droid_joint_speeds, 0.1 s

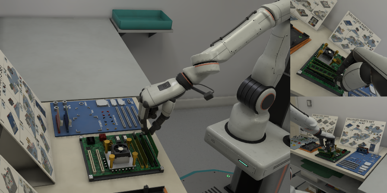R joints 5 -17 137 -45 25 44, 525 -73 82, 11 -6 -99, 91 -39 13, 0, tips 21 60 176, 23 79 178, 9 64 90, -14 61 80, -32 59 72. Torso joints 357. Base. Camera 1210 690 791, -56 -66 -49, -80 60 11

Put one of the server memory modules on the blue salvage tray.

[0.44, -0.07, 0.06, 1.49, -0.34, -1.38, 1.00, 0.000, 0.020, -0.007, 0.001, -0.021, -0.010, 0.000, 0.000, 0.000, 0.000, 0.000, 0.000, 0.000, 0.000, 0.000, 0.000, 0.000, 0.000, 0.00]
